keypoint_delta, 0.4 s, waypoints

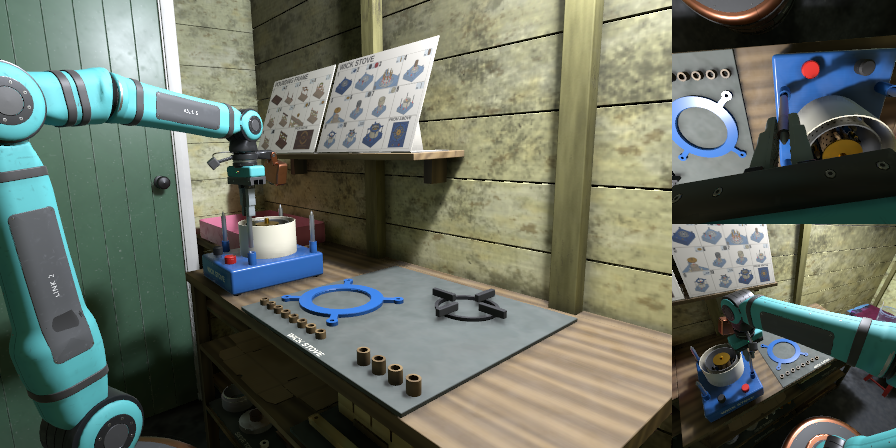R -241 170 1148, 0 100 0, -71 0 70, 13. Camera 391, -1 18 98, 100 4 0

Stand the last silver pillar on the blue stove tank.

R500501501497500506503500499
